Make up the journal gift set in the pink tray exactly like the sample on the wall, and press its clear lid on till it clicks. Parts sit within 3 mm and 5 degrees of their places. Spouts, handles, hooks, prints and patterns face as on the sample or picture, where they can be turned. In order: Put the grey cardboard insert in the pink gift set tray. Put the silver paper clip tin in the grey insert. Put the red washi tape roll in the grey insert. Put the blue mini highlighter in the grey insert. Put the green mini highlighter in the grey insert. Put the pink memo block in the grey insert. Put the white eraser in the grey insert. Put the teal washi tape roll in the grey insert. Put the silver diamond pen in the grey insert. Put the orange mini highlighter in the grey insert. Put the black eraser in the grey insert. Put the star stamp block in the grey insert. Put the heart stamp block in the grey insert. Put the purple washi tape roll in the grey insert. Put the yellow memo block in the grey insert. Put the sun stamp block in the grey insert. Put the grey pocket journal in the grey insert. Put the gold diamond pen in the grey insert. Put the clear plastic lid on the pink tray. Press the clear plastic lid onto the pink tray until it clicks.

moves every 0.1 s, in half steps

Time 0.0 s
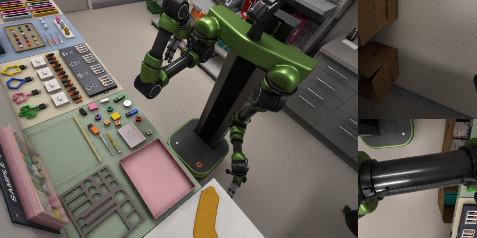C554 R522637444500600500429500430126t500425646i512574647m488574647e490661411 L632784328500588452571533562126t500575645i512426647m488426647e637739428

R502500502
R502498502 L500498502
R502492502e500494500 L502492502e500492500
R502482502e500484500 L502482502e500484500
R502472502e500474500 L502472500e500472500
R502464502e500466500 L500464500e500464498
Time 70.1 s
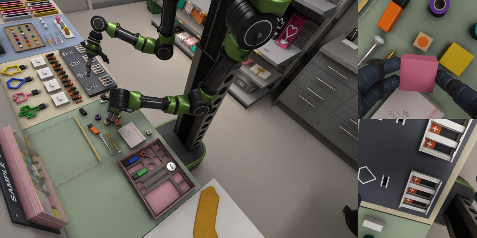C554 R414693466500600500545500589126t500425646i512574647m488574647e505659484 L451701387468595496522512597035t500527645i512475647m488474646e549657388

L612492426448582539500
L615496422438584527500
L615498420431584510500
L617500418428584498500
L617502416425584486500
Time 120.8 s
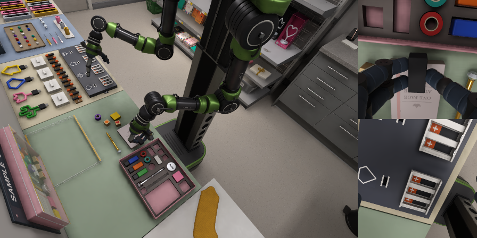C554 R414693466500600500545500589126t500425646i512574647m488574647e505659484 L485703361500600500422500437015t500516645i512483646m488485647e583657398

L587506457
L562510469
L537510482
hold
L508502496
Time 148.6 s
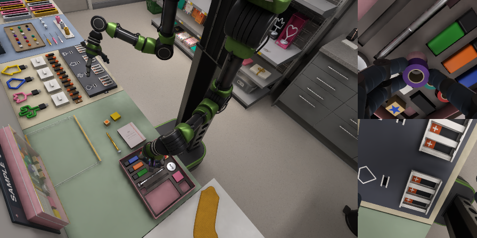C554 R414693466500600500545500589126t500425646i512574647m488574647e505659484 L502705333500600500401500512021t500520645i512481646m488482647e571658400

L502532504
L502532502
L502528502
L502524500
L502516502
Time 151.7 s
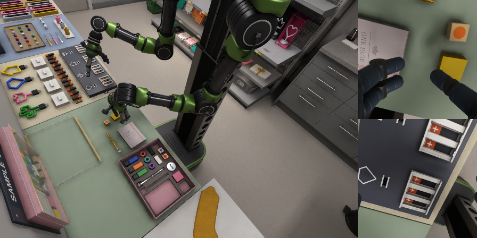C554 R414693466500600500545500589126t500425646i512574647m488574647e505659484 L456702392501600499424501565029t500523645i512478646m488477646e554658390

L448524565
L468526542
hold
L496510508
hold
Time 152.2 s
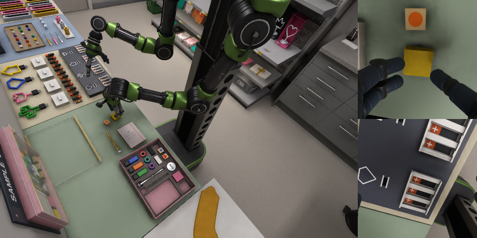C554 R414693466500600500545500589126t500425646i512574647m488574647e505659484 L448706401501600499427501568029t500523645i512478646m488477646e547657391

hold
hold
L502518500502500500500t500505500i500495500m500496500
L502536500t500511500i500489500m500490500
L502546500
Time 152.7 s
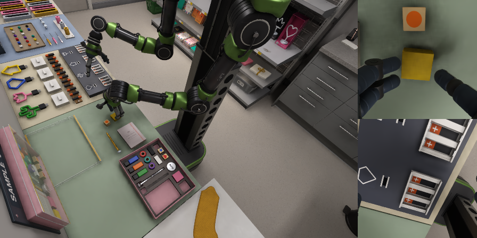C554 R414693466500600500545500589126t500425646i512574647m488574647e505659484 L448710401501600500427500568042t500531645i512471647m488471646e547657391

L504544500i500494500
L502528500502500502500
hold
L502504500
hold
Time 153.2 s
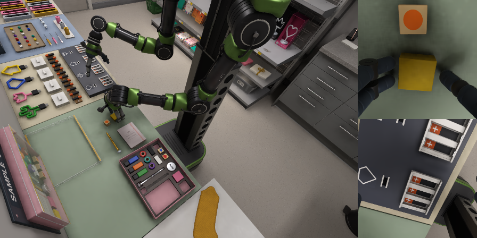C554 R414693466500600500545500589126t500425646i512574647m488574647e505659484 L448715401500600501427499568050t500534645i512467647m488467646e548657391

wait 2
Lt500495500i500505500m500505500
hold
Li500505500m500505500
Lt500495500i500505500m500505500
Li500505500m500505500
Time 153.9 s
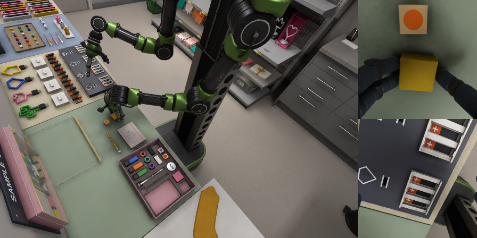C554 R414693466500600500545500589126t500425646i512574647m488574647e505659484 L448715401500600501427499568039t500529645i512473647m488472646e548657391

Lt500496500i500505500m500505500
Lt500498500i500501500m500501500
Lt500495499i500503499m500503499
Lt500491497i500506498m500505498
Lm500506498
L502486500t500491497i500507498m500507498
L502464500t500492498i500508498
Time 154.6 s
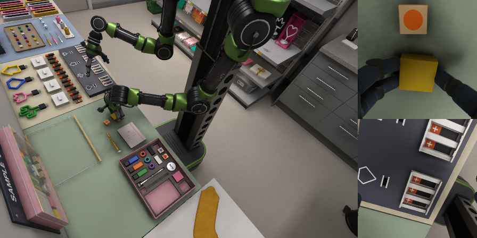C554 R414693466500600500545500589126t500425646i512574647m488574647e505659484 L448715401500600501427499568035t500527645i512474647m488474646e548657391

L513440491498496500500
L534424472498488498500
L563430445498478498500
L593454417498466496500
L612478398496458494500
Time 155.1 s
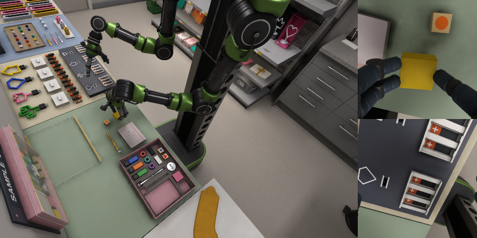C554 R413693466500600500545500589126t500425646i512574647m488574647e505659484 L456702394500600500421500561029t500524644i512477646m488477646e555658391

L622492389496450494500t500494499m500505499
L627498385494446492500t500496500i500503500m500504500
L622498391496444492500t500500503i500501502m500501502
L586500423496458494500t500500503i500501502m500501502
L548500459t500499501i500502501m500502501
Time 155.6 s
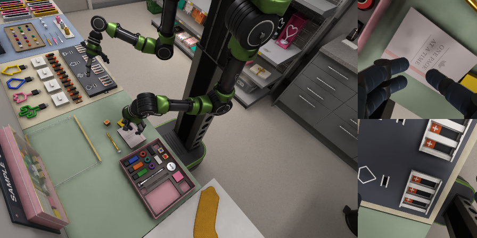C554 R414693466500600500545500589126t500425646i512574647m488574647e505659484 L479701372505600499405505529019t500518645i512482646m488481646e574658395

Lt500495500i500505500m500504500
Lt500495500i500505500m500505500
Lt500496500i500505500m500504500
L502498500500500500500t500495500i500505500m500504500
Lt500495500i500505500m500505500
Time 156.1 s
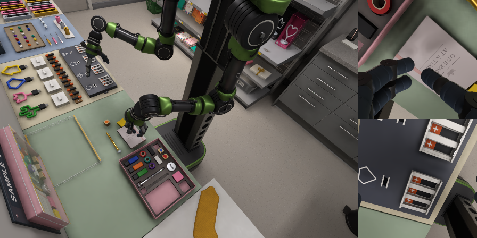C554 R413693466500600500545500589126t500425646i512574647m488574647e505659484 L481701370506600499404506526007t500512645i512489647m488487646e575658395

Lt500495500i500505500
Lt500495500i500505500m500505500
L500500502500506500500t500507500i500494500m500496500
L496500508500526500500t500516500i500484500m500486500
L489500511500552502500t500524500i500477500m500478500
